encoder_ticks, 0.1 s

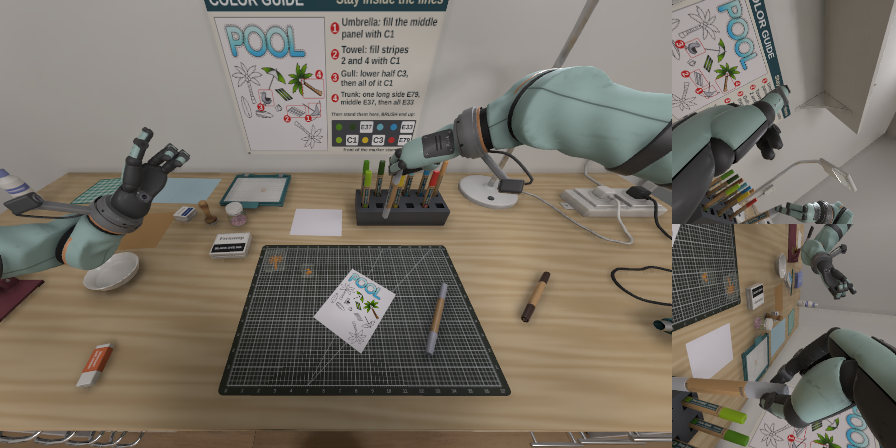R joints 109 76 -70 102 123 -47 -52, 638 -115 219, 67 15 -72, -16 99 5, 1, tips 15 29 104, 15 48 104, 5 38 53. L joints 117 91 -122 103 -88 -82 -25, 565 240 271, -23 -86 46, -97 18 -15, 0, tips 55 -80 67, 19 -57 83, 5 -59 87. Torso joints 89. Base. Head 0 23. Camera 275 0 431, 72 0 -69, 0 -100 0
3292,2908,1252,3211,3450,1518,1461,1,15,29,104,15,48,104,5,38,53,3381,3078,660,3215,1047,1114,1760,0,55,-80,67,19,-57,83,5,-59,87,89,0,0,2048,2049,2309

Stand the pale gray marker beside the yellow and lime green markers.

3326,2910,1218,3213,3361,1567,1621,0,16,46,98,16,33,98,5,38,53,3381,3078,660,3215,1047,1114,1760,0,54,-80,67,19,-58,83,5,-60,87,89,0,0,2048,2049,2309
